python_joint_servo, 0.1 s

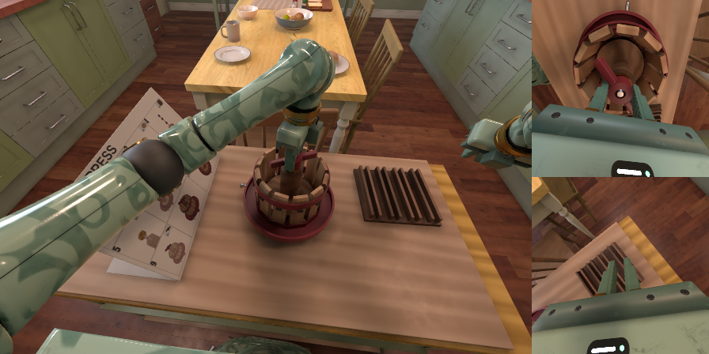R joints 98 70 -95 108 78 -82 94, 565 -420 235, 52 -23 -82, -42 -91 -1, 14. L joints 74 -1 -56 76 115 -149 -168, 518 -14 218, 0 0 -100, 94 -34 0, 38. Torso joints 288. Base. Head 7 52. Camera 161 9 597, 62 7 -78, 12 -99 0
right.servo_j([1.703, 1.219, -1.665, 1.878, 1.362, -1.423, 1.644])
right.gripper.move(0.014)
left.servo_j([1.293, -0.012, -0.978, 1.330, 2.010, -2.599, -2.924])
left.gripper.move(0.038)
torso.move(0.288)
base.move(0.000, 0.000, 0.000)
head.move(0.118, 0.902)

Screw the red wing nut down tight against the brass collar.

right.servo_j([1.704, 1.217, -1.665, 1.876, 1.363, -1.423, 1.643])
left.servo_j([1.275, -0.017, -0.965, 1.337, 1.994, -2.612, -2.987])
left.gripper.move(0.000)
